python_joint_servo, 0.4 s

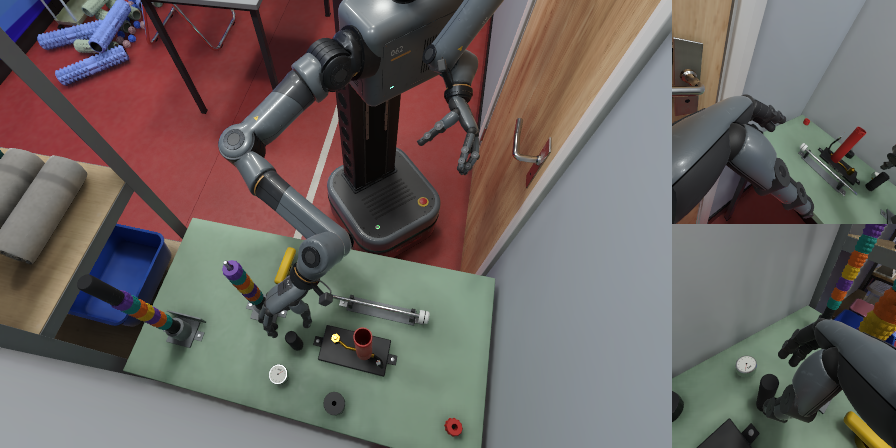R joints 7 76 -13 102 33 -95 134, 520 -602 139, 37 -14 -92, -35 -94 0, 58, tips 16 10 124, 27 84 125, 6 84 125, -13 41 66. L joints 151 35 -112 144 -146 58 33, 380 -99 265, 24 -83 -50, -97 -26 -3, 96, tips 17 13 122, 29 -106 123, 6 -107 125, -18 -107 121. Torso joints 581. Base. Camera 787 -549 1051, -43 16 -89, 49 87 -8
right.servo_j([0.128, 1.325, -0.225, 1.782, 0.573, -1.653, 2.345])
right.gripper.move(0.058)
right.move_thumb(0.016, 0.010, 0.124)
right.move_index(0.027, 0.084, 0.125)
right.move_middle(0.006, 0.084, 0.125)
right.move_ring(-0.013, 0.041, 0.066)
left.servo_j([2.634, 0.616, -1.963, 2.509, -2.545, 1.020, 0.571])
left.gripper.move(0.096)
left.move_thumb(0.017, 0.013, 0.122)
left.move_index(0.029, -0.106, 0.123)
left.move_middle(0.006, -0.107, 0.125)
left.move_ring(-0.018, -0.107, 0.121)
torso.move(0.581)
base.move(0.000, 0.000, 0.000)

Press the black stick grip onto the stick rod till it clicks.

right.servo_j([0.213, 1.263, -0.295, 1.709, 0.543, -1.729, 2.418])
right.move_thumb(0.016, 0.009, 0.124)
right.move_middle(0.006, 0.083, 0.125)
left.servo_j([2.633, 0.617, -1.964, 2.509, -2.546, 1.020, 0.571])
